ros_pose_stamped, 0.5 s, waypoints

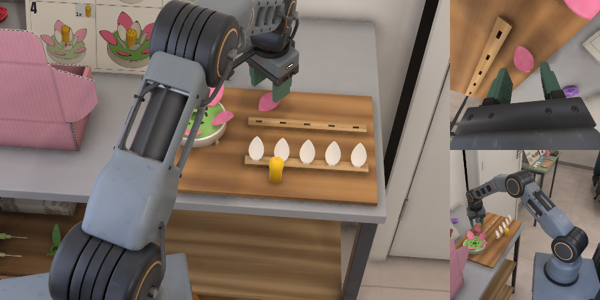R 537 -316 66, 3 -4 -100, 85 53 0, 48. Camera -421 -69 1069, 63 -10 -77, -17 -99 0
pose: {position: {x: 0.5367, y: -0.3162, z: 0.0664}, orientation: {x: 0.482, y: 0.876, z: -0.012, w: 0.022}}
gripper: {position: 0.0481}

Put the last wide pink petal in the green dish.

pose: {position: {x: 0.5362, y: -0.3172, z: 0.0286}, orientation: {x: 0.443, y: 0.896, z: -0.005, w: 0.024}}
